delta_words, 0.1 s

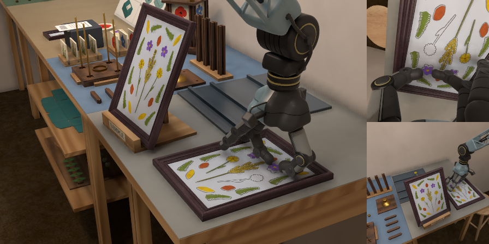R 162 549 910, -3 100 4, -63 -5 77, 18, tips 0 -23 158, 30 118 163, 0 19 160, -30 117 163. Camera 560, -2 44 90, 100 4 0

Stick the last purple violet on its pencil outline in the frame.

R down 1 close 2t500501500i500500500m500499500r500500500
